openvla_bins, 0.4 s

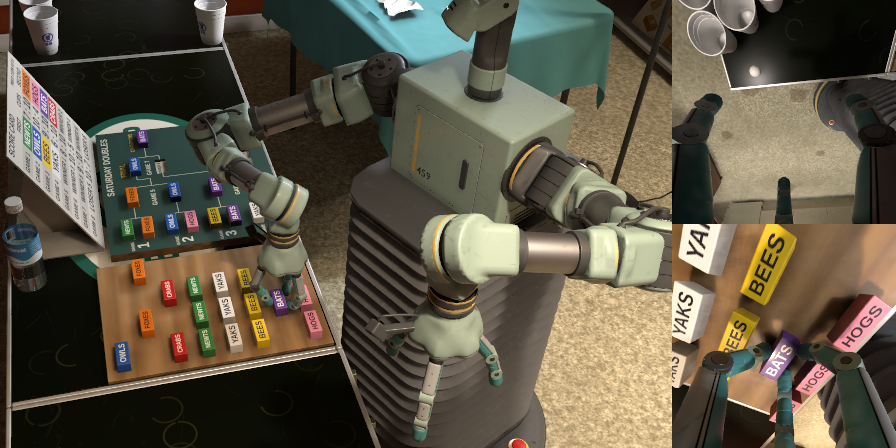R -107 145 1717, -6 78 63, 96 -12 24, 32, tips 0 -24 147, 20 13 146, -20 13 147. L 132 212 1155, -5 77 63, -65 -50 57, 142, tips 0 82 147, 71 -41 147, -71 -41 147. Base. Camera 1928, 5 -78 -63

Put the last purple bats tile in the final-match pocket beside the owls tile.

124 107 119 128 129 127 21 128 129 128 128 127 128 130 127 127 128 128 128 128 128 128 255 128 128 128 128 128 128 128 128 128 128 128 128
